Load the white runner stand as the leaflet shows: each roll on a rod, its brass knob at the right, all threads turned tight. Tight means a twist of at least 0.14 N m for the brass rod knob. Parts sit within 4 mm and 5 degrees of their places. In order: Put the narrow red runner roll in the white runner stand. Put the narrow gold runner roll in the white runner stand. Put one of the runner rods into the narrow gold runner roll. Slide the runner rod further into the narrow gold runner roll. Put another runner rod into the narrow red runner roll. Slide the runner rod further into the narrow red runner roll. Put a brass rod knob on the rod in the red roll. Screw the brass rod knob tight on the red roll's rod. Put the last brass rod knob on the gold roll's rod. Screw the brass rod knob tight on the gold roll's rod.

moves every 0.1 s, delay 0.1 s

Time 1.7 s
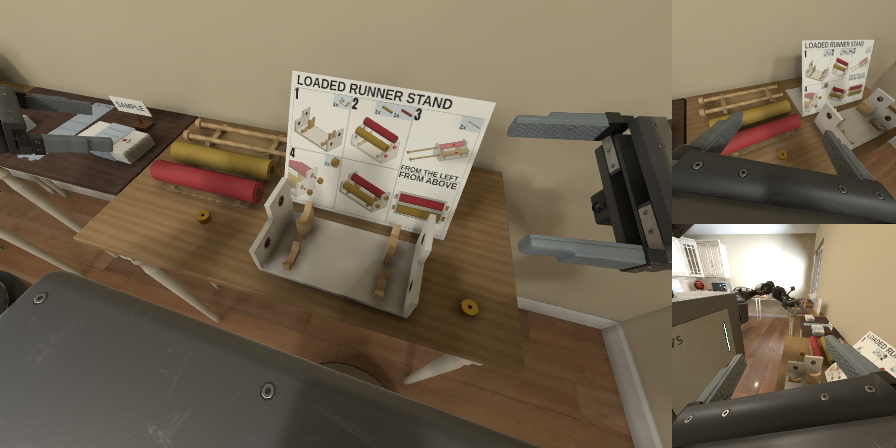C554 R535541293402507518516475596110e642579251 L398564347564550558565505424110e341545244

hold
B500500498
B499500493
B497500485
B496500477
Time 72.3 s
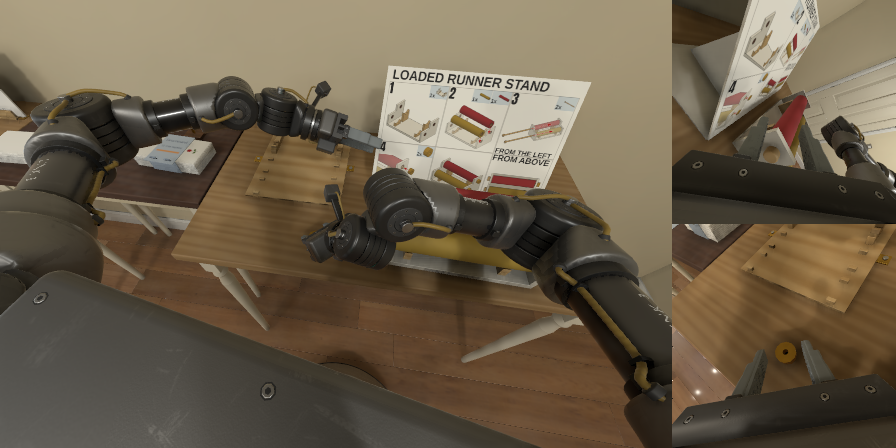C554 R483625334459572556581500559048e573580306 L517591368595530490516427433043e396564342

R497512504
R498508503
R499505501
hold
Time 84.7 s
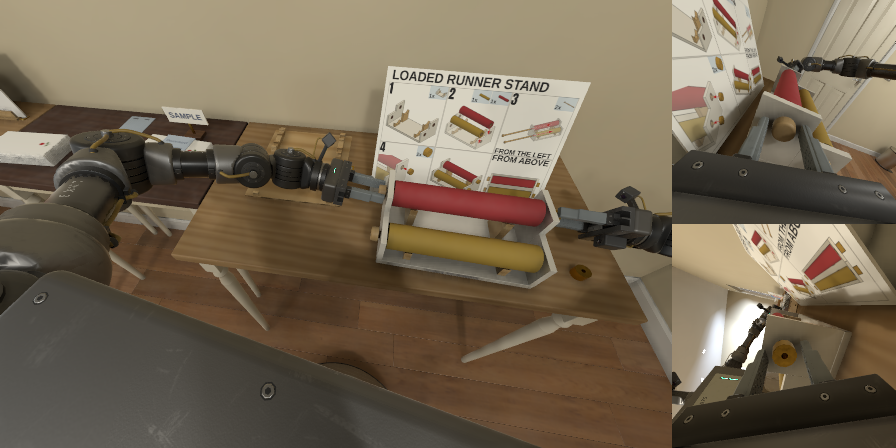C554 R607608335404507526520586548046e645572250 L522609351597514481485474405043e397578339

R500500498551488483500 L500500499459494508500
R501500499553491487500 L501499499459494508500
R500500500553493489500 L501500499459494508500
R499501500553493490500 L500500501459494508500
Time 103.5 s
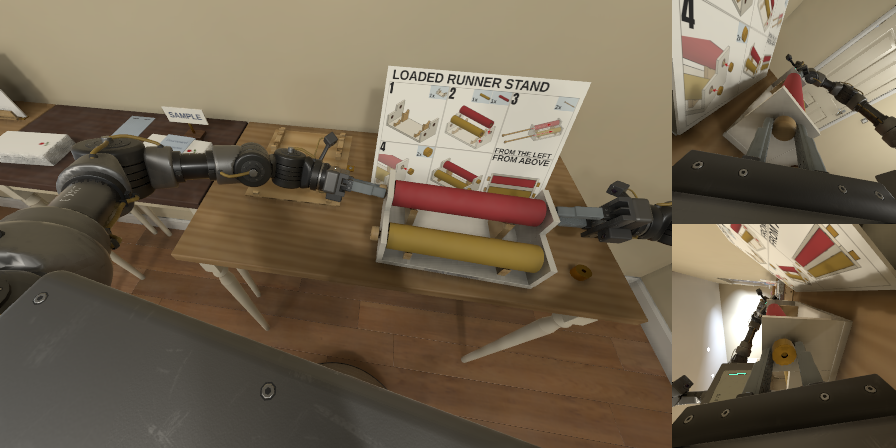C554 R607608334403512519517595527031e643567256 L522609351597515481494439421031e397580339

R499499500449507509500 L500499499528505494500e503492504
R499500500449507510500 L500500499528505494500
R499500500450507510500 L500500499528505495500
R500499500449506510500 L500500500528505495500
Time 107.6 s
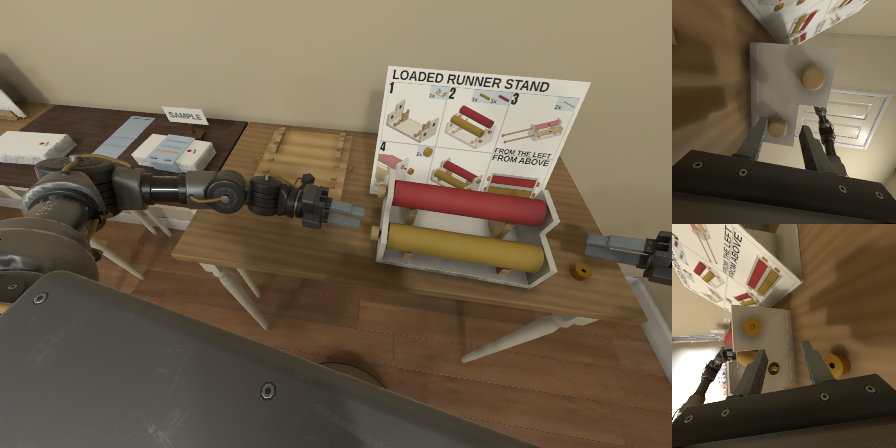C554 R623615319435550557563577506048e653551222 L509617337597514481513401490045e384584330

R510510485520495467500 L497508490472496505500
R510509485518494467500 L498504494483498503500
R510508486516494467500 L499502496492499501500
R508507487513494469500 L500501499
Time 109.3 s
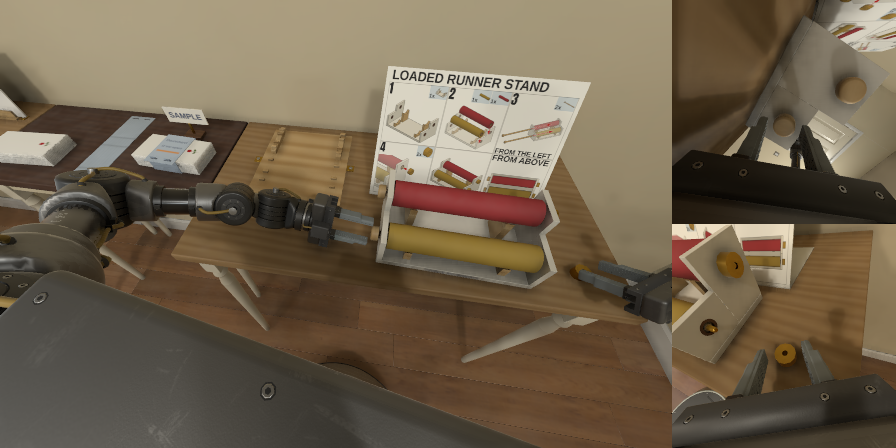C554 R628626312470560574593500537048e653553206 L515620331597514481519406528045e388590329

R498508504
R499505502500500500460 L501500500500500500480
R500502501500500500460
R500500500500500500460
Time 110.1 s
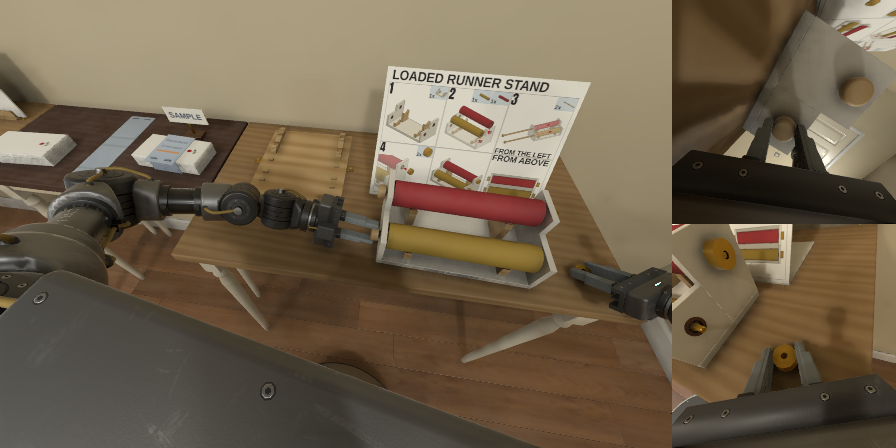C554 R628630315471560574593500537030e653554210 L517620331597514481519406528031e390591330

L502500499
L502500499
hold
hold
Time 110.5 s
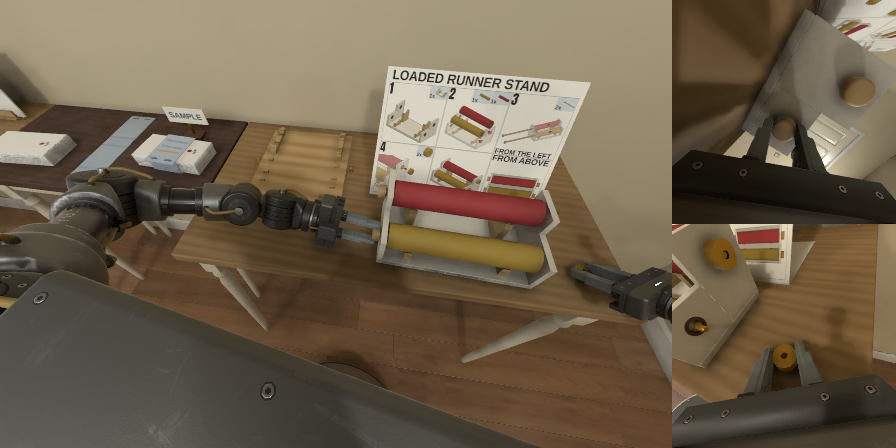C554 R628630315471560574593500537030e653554210 L518620331597514481519406528031e390591330

R500491500
R500483500500501502500
R498482499497506510500
R496486500494512519500
R495493500491517527500
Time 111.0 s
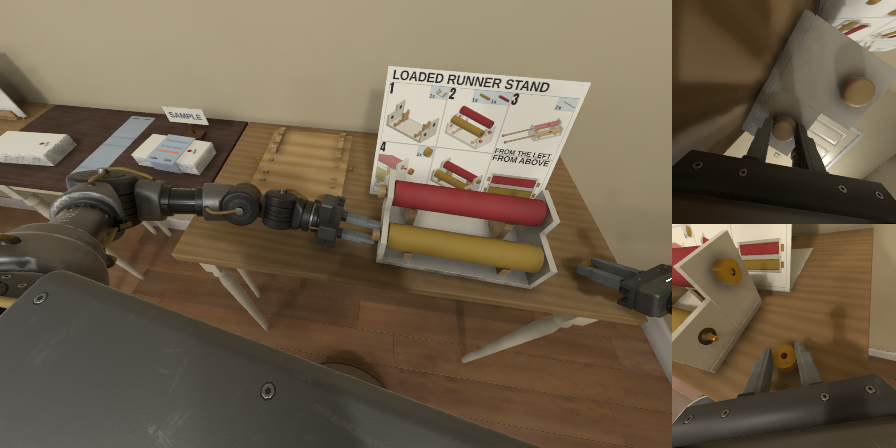C554 R627625315470560574594507533030e653553207 L518620331597514481519406528031e390591330

R494499500489520533500
R494502500488521535500
R494502500488521535500
R493501500487521536500
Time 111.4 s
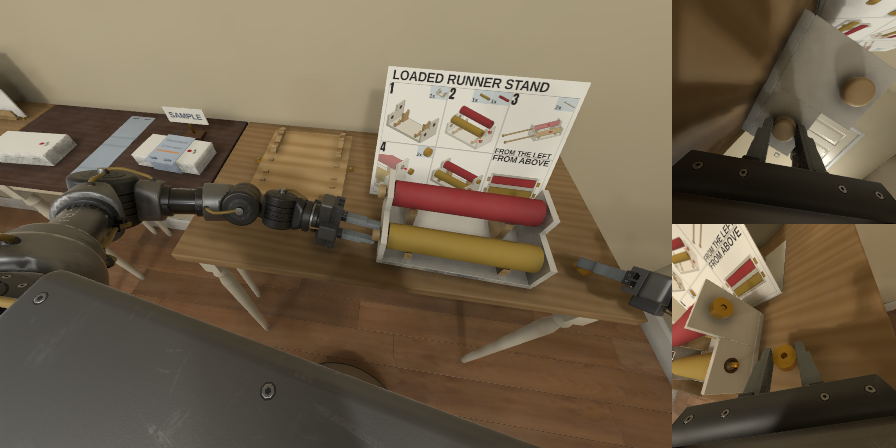C554 R625624315464556575586552502030e653554207 L518620331597514481519406528031e390591330

R493502500486521536500
R494502500485520536500
R494501500485519536500
R494501500486517534500
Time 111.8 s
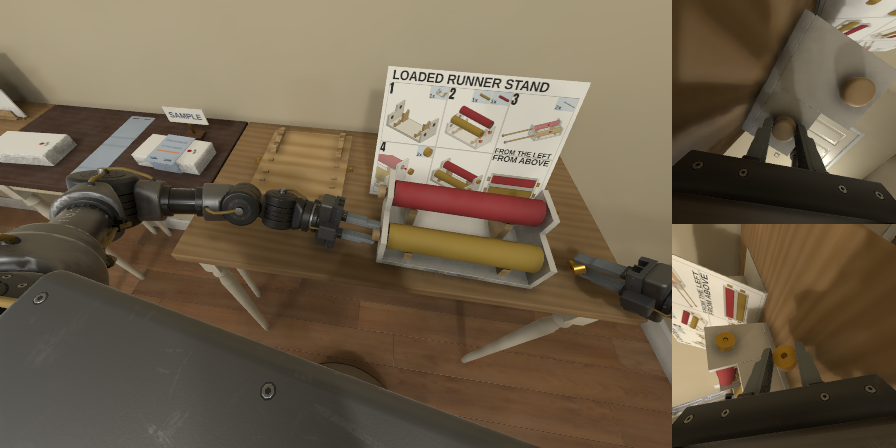C554 R622624315459552575549582471030e653555208 L518620331597514481519406528031e390591330

R495502499487515529500
R497501500490511521500
R498500500494507514500
R499500499497503507500
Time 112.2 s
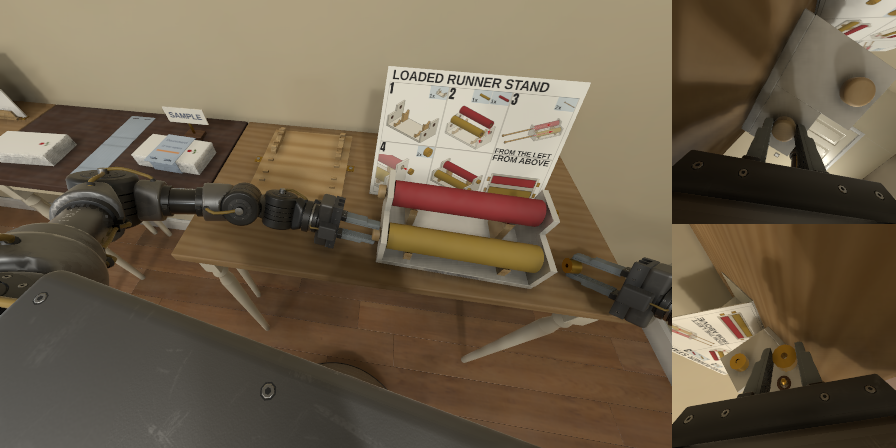C554 R620625315455547576499585447030e653557208 L518620331597514481519406528031e390591330

hold
R500500500
hold
R499499500
R494497499
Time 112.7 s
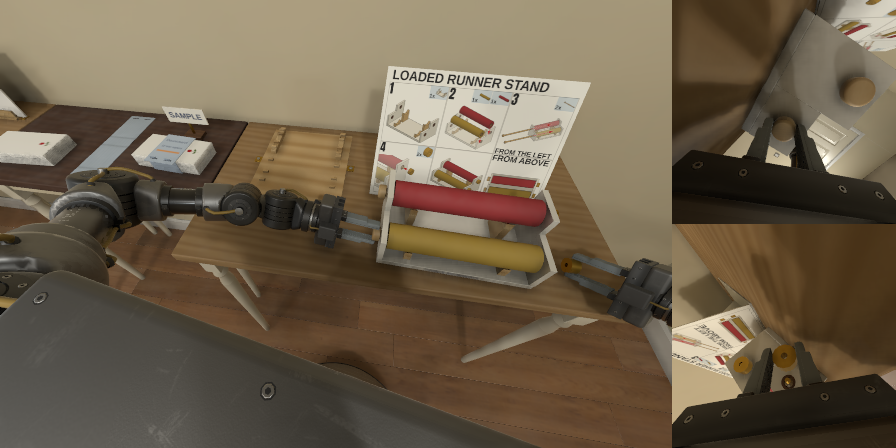C554 R620625315454546576489582444030e653557208 L518620331597514481519406528031e390591330

R488494499
R482490499
R478489498
R482492499
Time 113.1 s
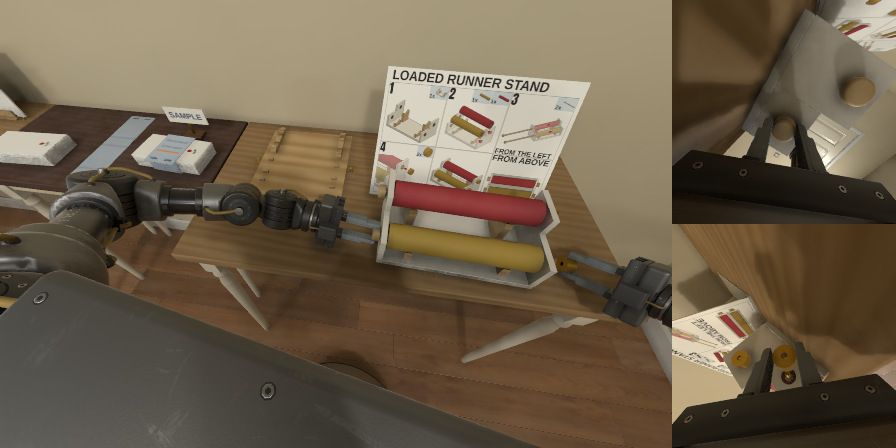C554 R616623315454546576489582444030e653557208 L518620331597514481519406528031e390591330

R489497500
hold
R499500500
hold
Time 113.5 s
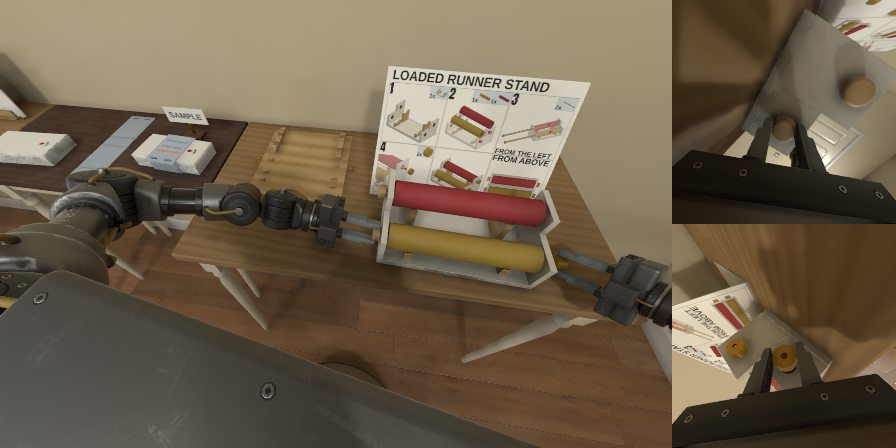C554 R609621314454546576489582444030e653557208 L518620331597514481519406528031e390591330

hold
R500500500
R499500500
R497500500
R496500500
R495499501
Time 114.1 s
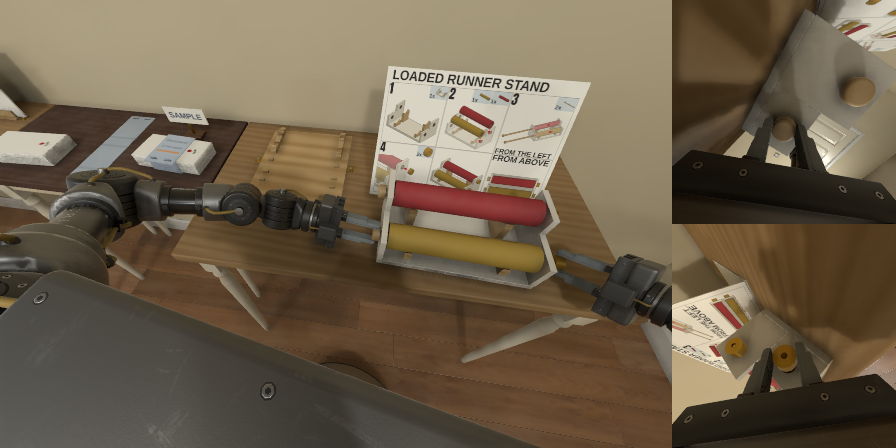C554 R608621315454546576489582444030e653557208 L518620331597514481519406528031e390591330

R495499501500500501500
R495500501
R495500501
R495499501
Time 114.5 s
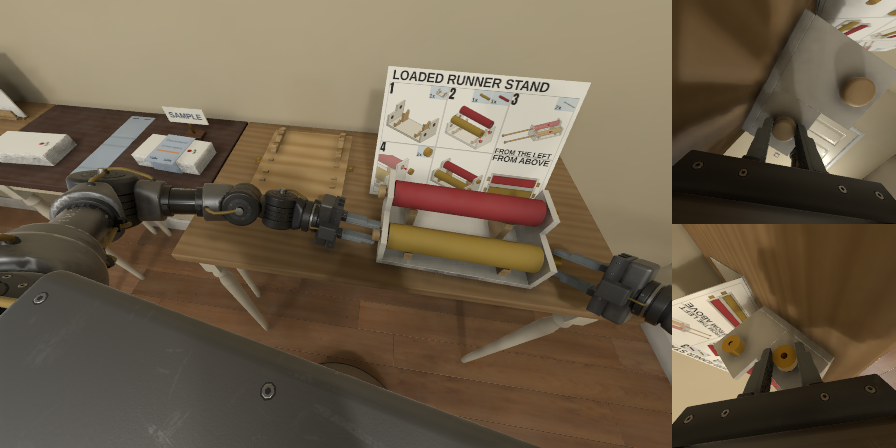C554 R606621315453546576489582444030e653557209 L518620331597514481519406528031e390591330

R495499501
R500500500 L500500500
hold
hold
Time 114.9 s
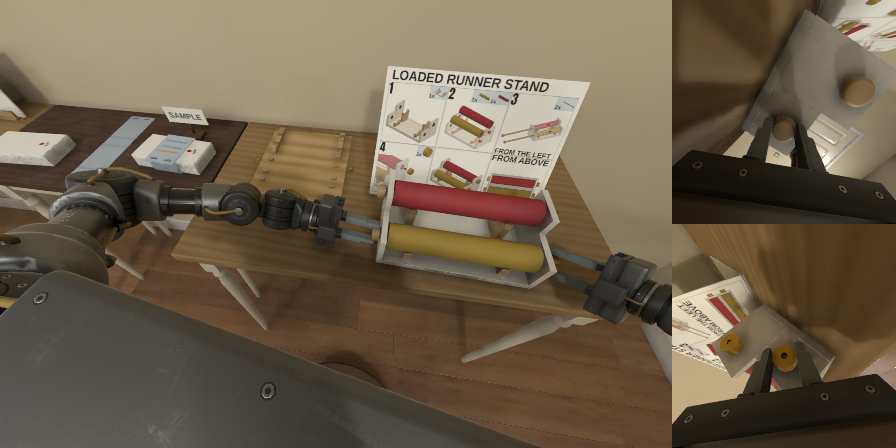C554 R605621315453545576489582444030e653557210 L517620331597514481519406528031e390591330

hold
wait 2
L501500499511501498500
L501499499524503495500
L502500499536505493500
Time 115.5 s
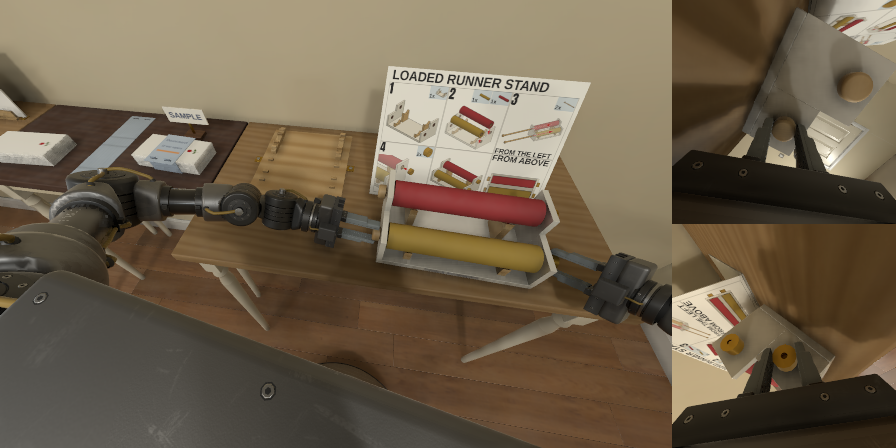C554 R605621315453546576489582444030e653557210 L518620331597514482517403517031e390591330

L502500499544507491500
L501500499548508491500
R500500500 L501500499549507491500e502492505
L501500499549507490500
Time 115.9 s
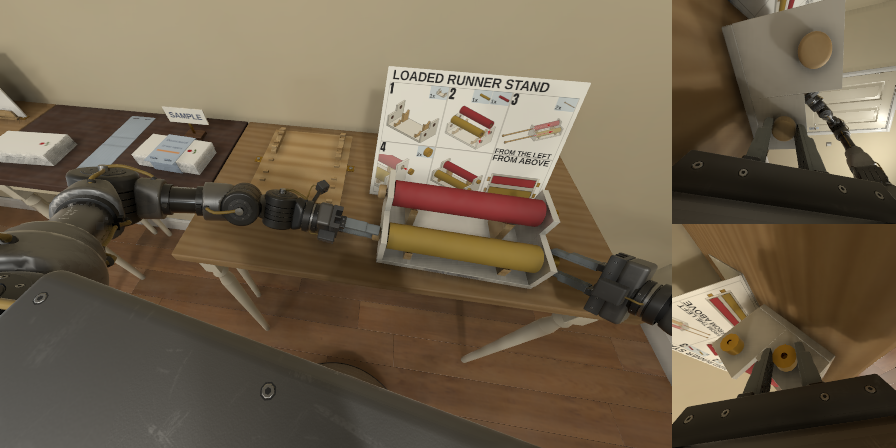C554 R605621315453546576489582444030e653557209 L518620331597514481504412453031e390590331

L501501499549507490500
L501501499548507491500
L501501500548507491500
L501501500549508491500e503494505
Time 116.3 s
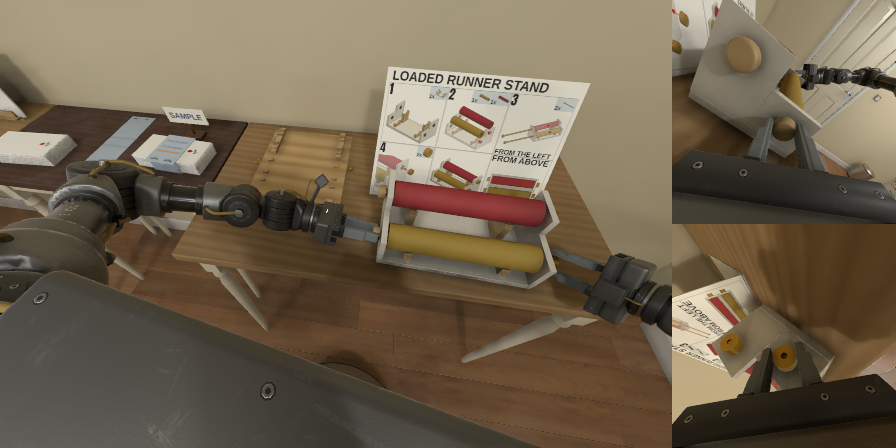C554 R605621315453546576489582444030e653557210 L518620331597514482487466407031e391588332

L501501500549508491500
L500501500549508491500
L500501500547507491500
L500501500537506493500e503494504
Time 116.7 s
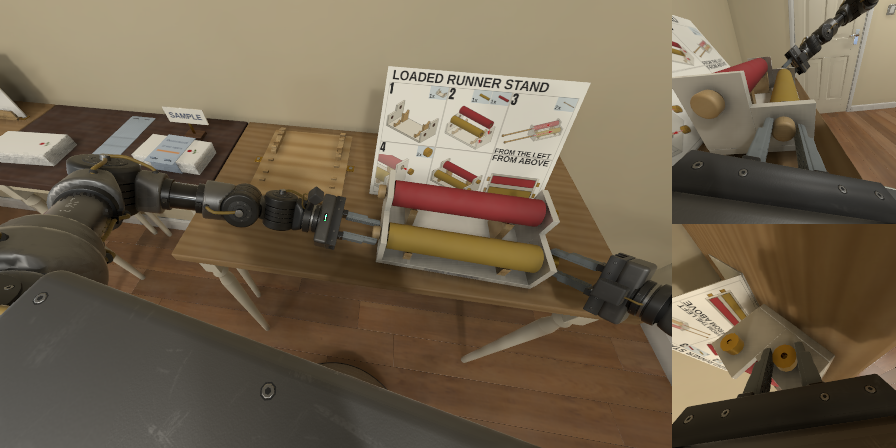C554 R605621315453545576488582444030e653557210 L518620331597514482478530407031e391586334

R500500500500500500516 L500501500526505496512
L500501500515503498500
R500500500499499501500 L500501500505502500500
R499500500500491505500 L500500500494500502500
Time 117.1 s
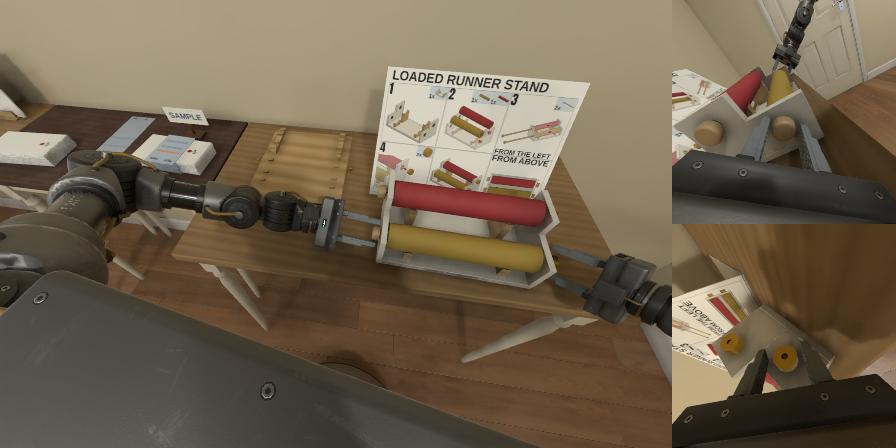C554 R605621315453545576488582444046e653557210 L518620331597513482478568430043e392585334

R497499500503482508500 L500499500484498504500
R497498499510476508500 L500500500475497505500
R497498499519474506500 L500500500469496506500
R498498499529472501500 L500500500466495507500
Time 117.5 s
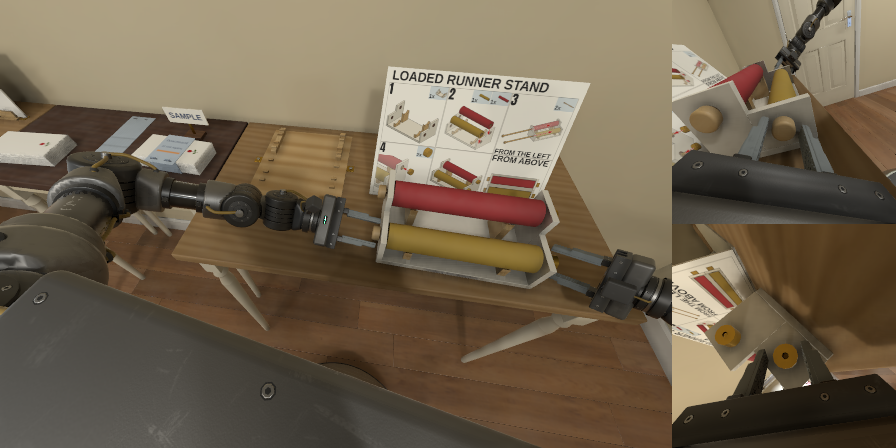C554 R604620315434536566493584447046e653559214 L518620331597514481477550417043e392585334

R498498499537470497500 L500500500466495507500
R497498498540468493500 L500500500466495506500e500501500
R497499497540468488500 L500500500466495506500
R498499498544473484500 L500500500466495507500
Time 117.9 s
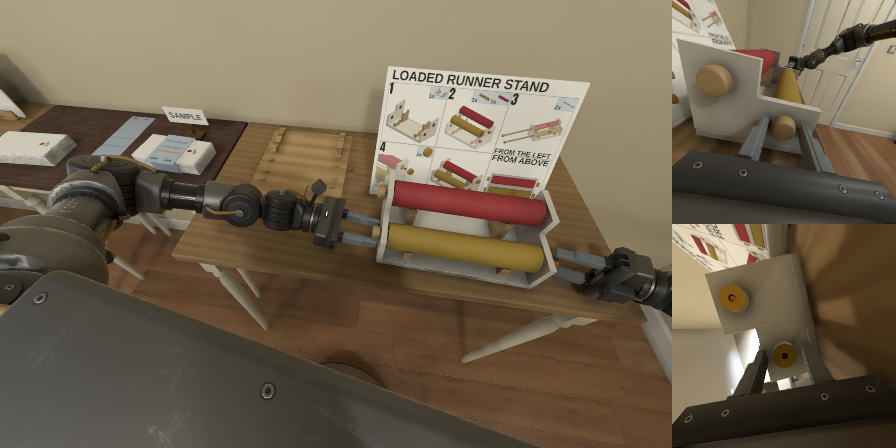C554 R604620314408511537513599503046e651567230 L518620331597514481482494402043e391586333

R499499498549480484500 L499500500466495507500
R499500499551486486500 L499499500466495506500
R499500499552490488500 L500500499466495506500
R499500500553492489500 L500500500466496507500
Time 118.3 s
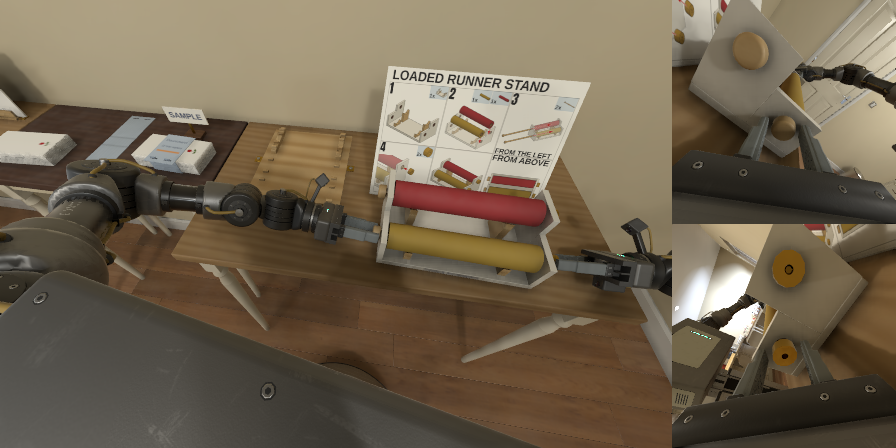C554 R604619314403514519524565572046e649566242 L518620331597514481492445417043e391588332

R500500500553493489500e496502512 L500500500466496507500
R500499500553492489500 L500500500466495506500
R500499500553492490500 L500500500466495506500
R499500500553492490500 L500499500466495507500
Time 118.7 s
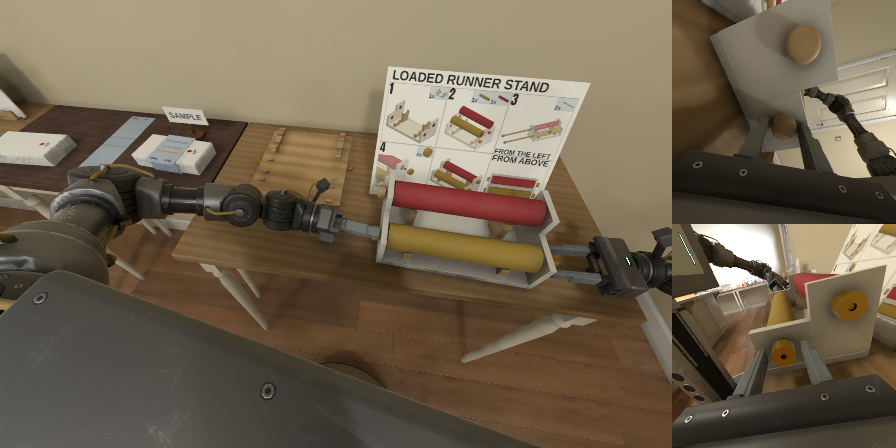C554 R604619314403515519518489598046e647567247 L518620331597514481504411455043e391590331

R499500500551492490500 L500500500467495507500e500500500
R499500500546493491500e497507504 L500500500467495507500
R500500500540494493500e500503499 L500500500467495506500
R500499499530496494500 L500500499474497505500
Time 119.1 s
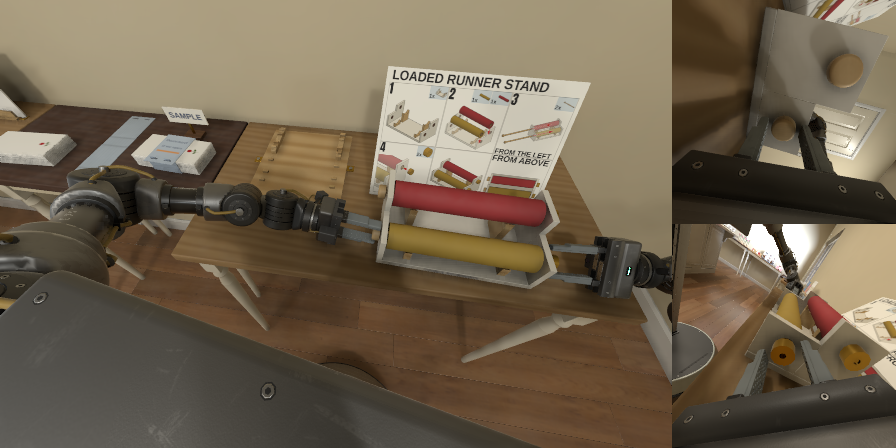C554 R604620314403514519502425566046e645569251 L518620331597514481515401505043e390590331

R500500499522497496479e501499499 L500500500482498504482
R499500500512498498500 L500500500491499502500
hold
L499499500
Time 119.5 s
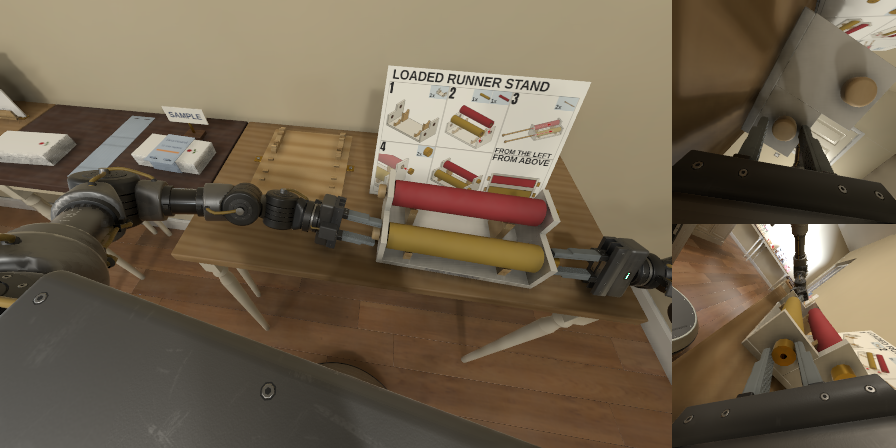C554 R603619313403514519496410543031e645569250 L518620331597514481519406528043e390591330

L499499500500500500500
R500499500500500500494
hold
hold
R500500500498500500500 L500500500502500499493
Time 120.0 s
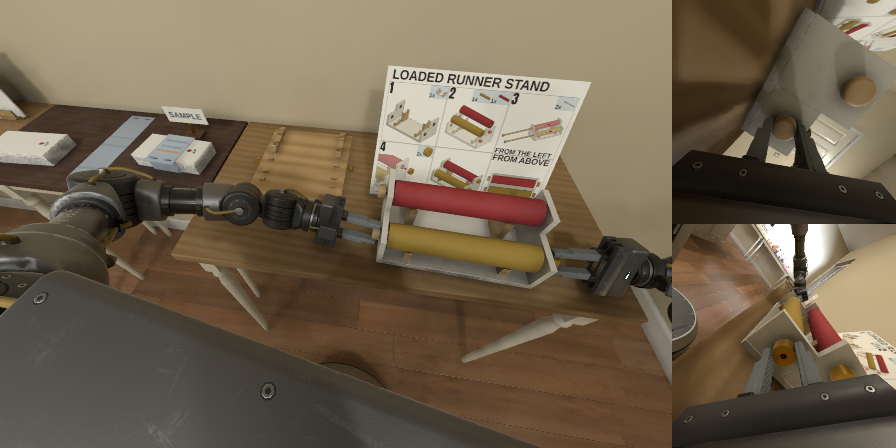C554 R603619314403514519496410543030e645569250 L518620331597514481519406528031e390591330

R500500500488502502500 L500500500510501498504
R500500500477503504500 L500500500520503496500
R500500500464505507500 L500500500530504494500
R500500500454507509500 L500500500538505493500
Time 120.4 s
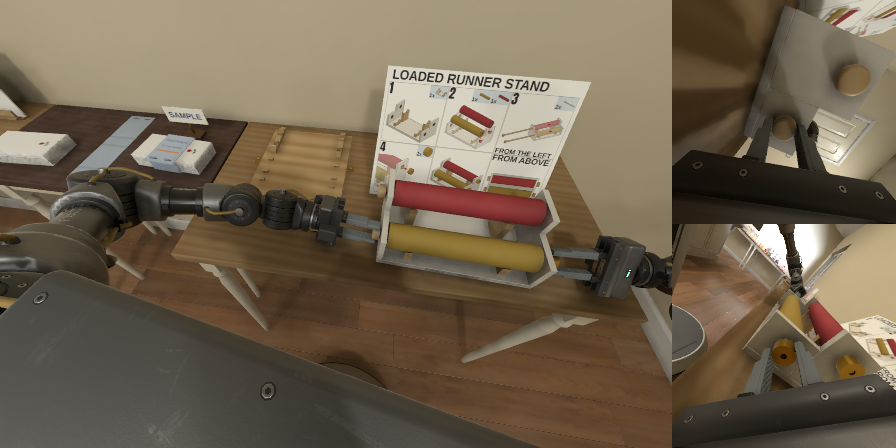C554 R603619314403514519501423563030e646569249 L518620331597514481515401507031e390591330

R500499500451508510500 L500500500542506492500
R500499500450507510500 L500500500543507492500e502492505
R500500501451507510500 L500500500542506492500
R500500500451507509500 L500499500542506492500
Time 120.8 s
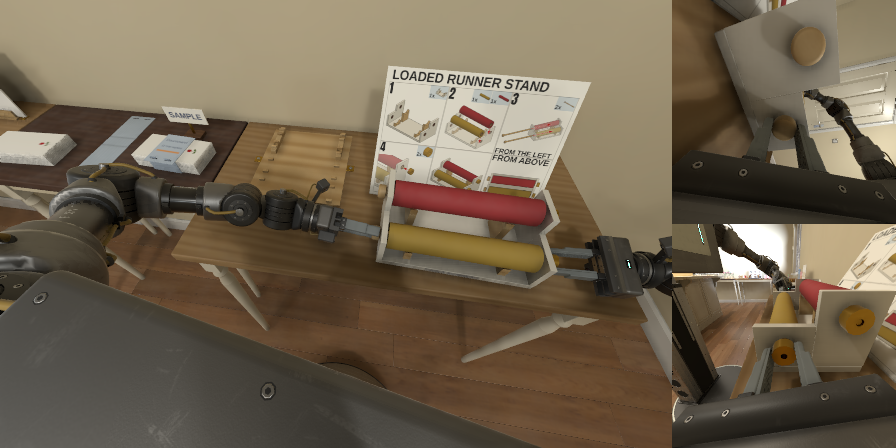C554 R603619314403514519517487598030e647567246 L518620331597514481502415447031e391590331

R500500500450508509500 L500499499542506492500
R500500500450508509500 L500499499542506491500
R500500500450509509500 L500500499543507491500e502495504
R500500500450509509500 L500499499542507492500
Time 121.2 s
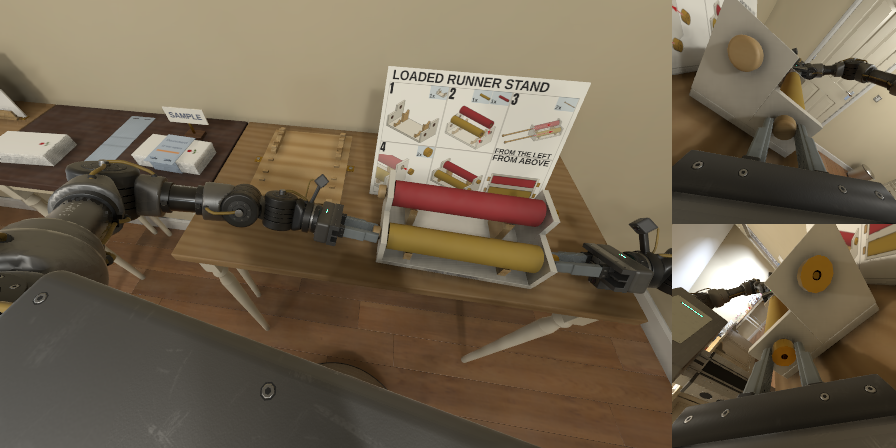C554 R603619313403514518522559577030e648566243 L518620331597514482488464407031e391588332

R500501500450509509500 L501499499542507492500
R500501500450508509500 L500499499543507491500
R500500500449508509500 L500500499543507491500
R500500500451508508500 L500500499541507492500e503494504
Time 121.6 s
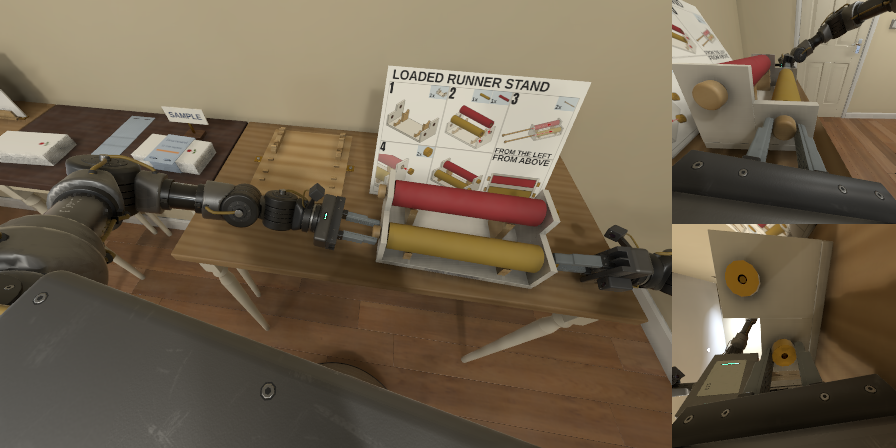C554 R603619314403513519515598513031e649567241 L518620331597514482479528406031e391586333

R500500500461506506500 L500500499533506494500
R500500500474504504500 L500500499523505497500
R500500500487502502500 L500500499512503499500
hold
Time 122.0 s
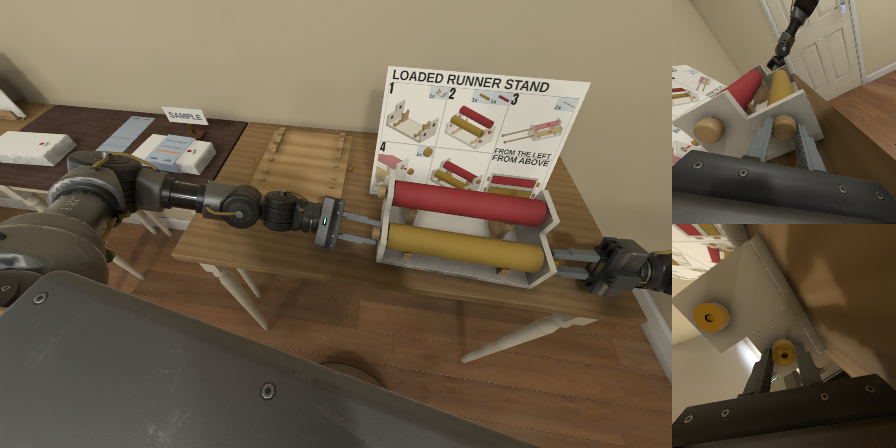C554 R603620314403513520505592462030e649568239 L518620331597513482478566428031e392585334

R500500500499500499500
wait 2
R500499500500499499513 L499500499501502501512
R500499500501499498500
R499499500511498496500 L499501500492501503500
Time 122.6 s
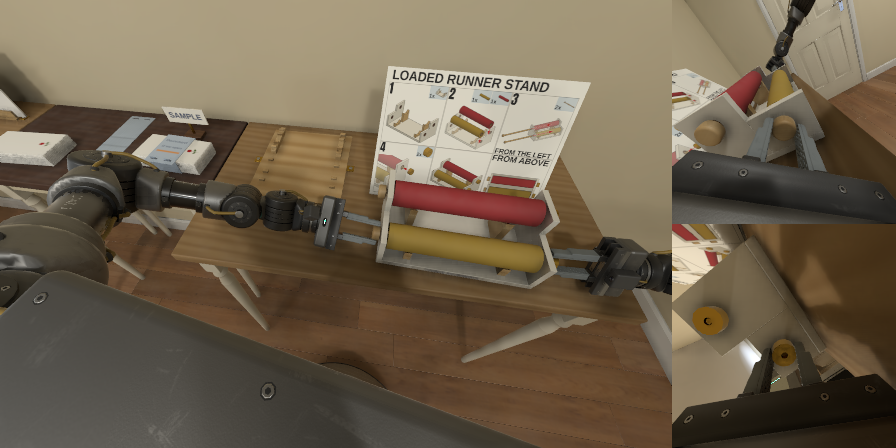C554 R603620314403513519505592460030e649568240 L518620331597514481477567430035e392585334

R499500500523496494500 L499500500480498505500
R500500500536494492500 L500500500469496506500
R500500500546493491500 L500500500462494508500
R500500500550493491500 L500500500458494509500e499502499
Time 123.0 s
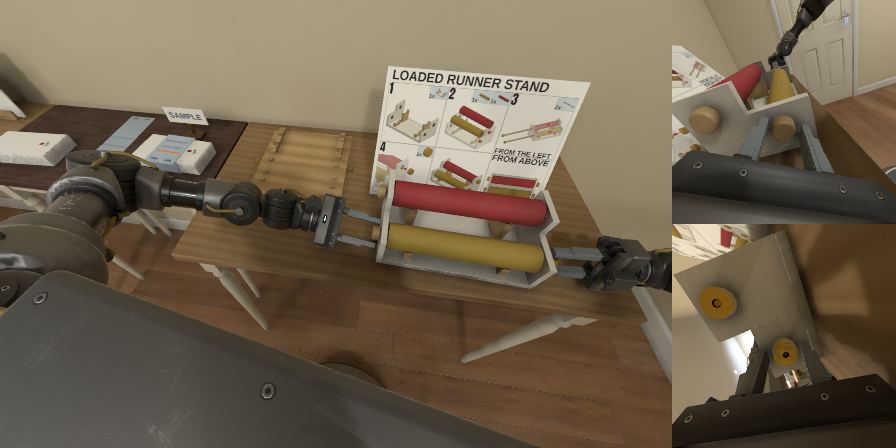C554 R603619314403515518514599492043e649566241 L518620330597514480476545414043e392585334

R500500500550493491500 L500500500457494509500
R500500500550492490500 L500500500457493509500
R500500500550492490500 L500500500458493509500
R500500500550492490500 L499500500458494509500
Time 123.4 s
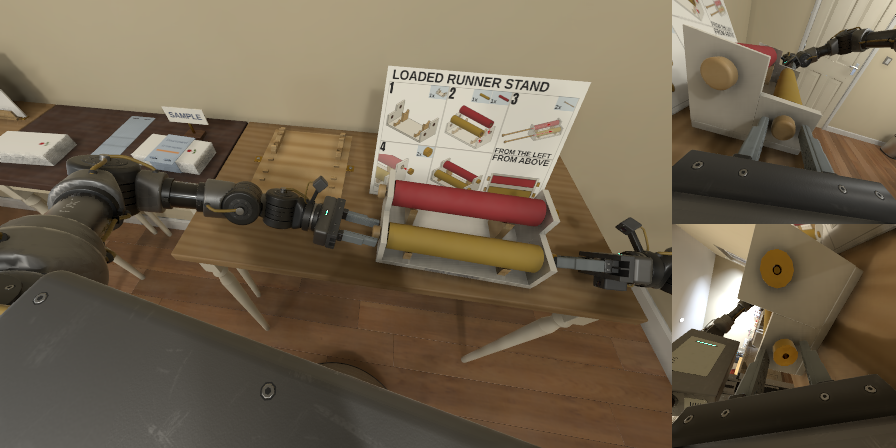C554 R603619314403515519523580555043e649565242 L518620331597514480481490402043e391586333

R500500499551492490500 L500500500457494509500e499502498
R500500499551492491500 L500500500457493509500
R500500500550492491500 L500500500458493509500
R499500500549493491500 L500500500458494508500
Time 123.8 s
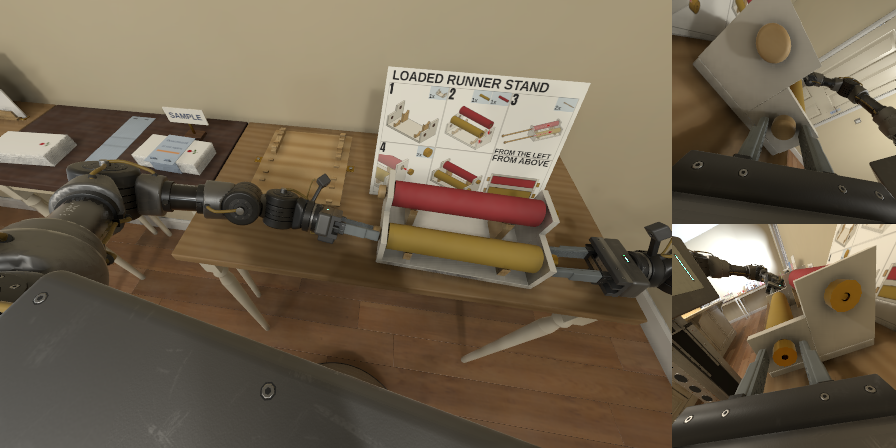C554 R603619314403515519520506598043e648565244 L518620331597515480498426433043e391589332

R499499500550493491500 L500499500458494508500
R500500500550492490500 L500500500458494509500e499502499
R500500500548492490500 L500500500459494509500
R500500500538494493500 L500500500467495507500
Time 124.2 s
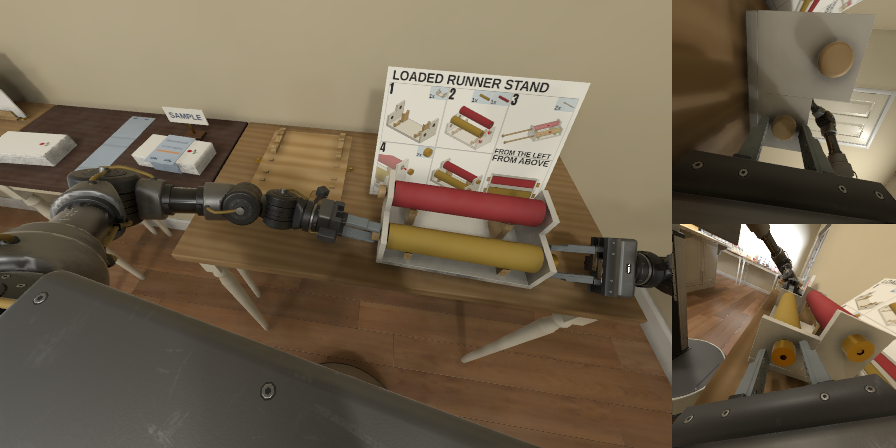C554 R603619314403515519505435576043e647567248 L518620331597514480513401491043e391590331

R499500499526496495482 L500500500477496505482
R499500499513498498500 L500499500489498502500
hold
R500500500501500500500
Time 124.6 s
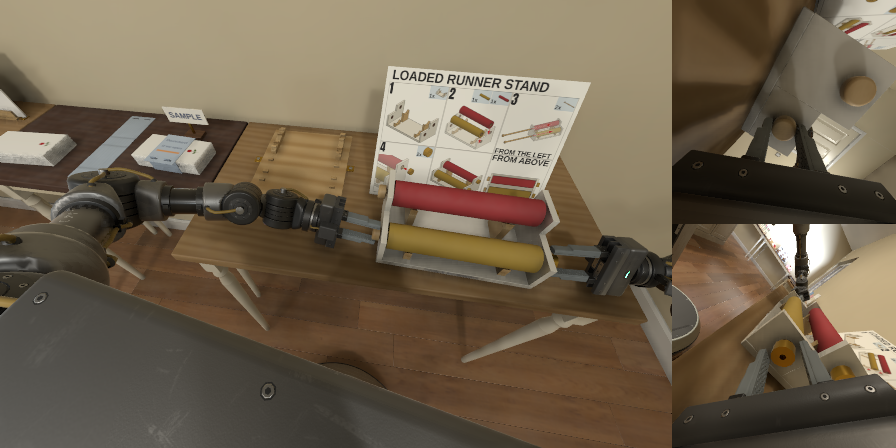C554 R603619314403515519494410542043e646568250 L518620331597515480520406527032e390592330

L500500500500500500500
L499500500500500500493
R500499500497500500493 L500500500502501500504
R500500500488502502504 L500500500510502498500
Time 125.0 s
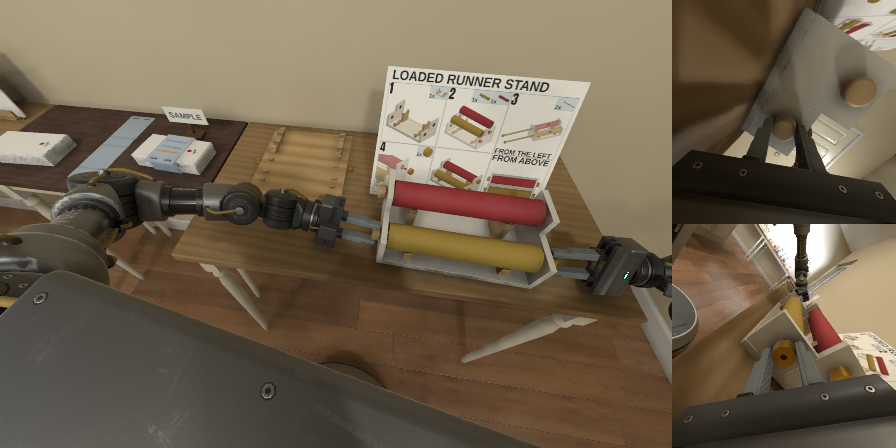C554 R603619314403515519495409542031e645568250 L518620331597514480519406527031e390592330

R500500500476503504500 L500500499520503496500
R500500500464505506500 L500500499530504494500
R500500500455507508500 L500500500538506493500e501493505
R500500501451508509504 L500500500542506492500
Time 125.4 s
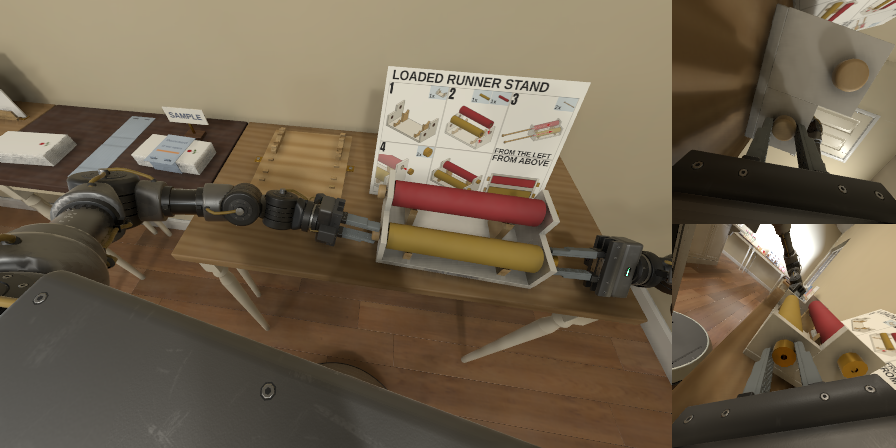C554 R603619314403515519502428569030e646567249 L518620330597514480514401500031e390591330

R500500501450508510500 L500500500542506492500
R500500500450508510500 L500500500542507491500
R500500500450508509500 L500500500542507491500e502493504
R500500500450507509500 L500500500542507491500
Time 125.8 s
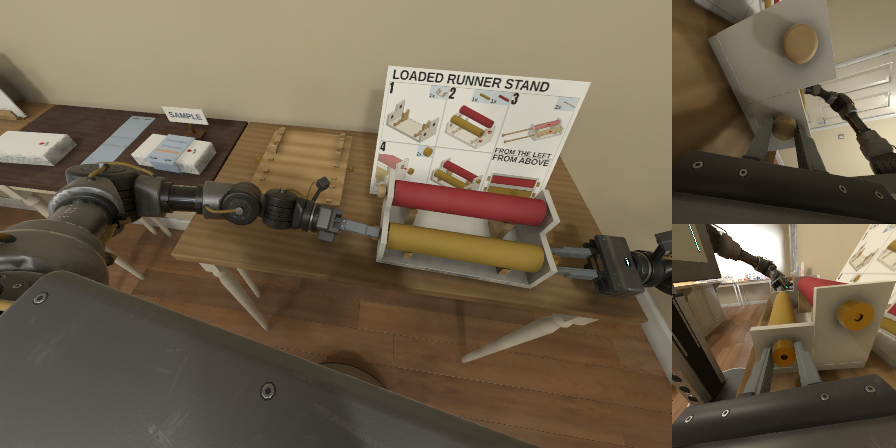C554 R603619314403515519519496598029e648565245 L518620331597515480500420440031e391589332

R500500501450508510500 L500500499543507491500
R500500500451510509500 L500500499542507491500
R500500500450509508500 L500500499542507491500
R500501500450509508500 L500500499542507491500
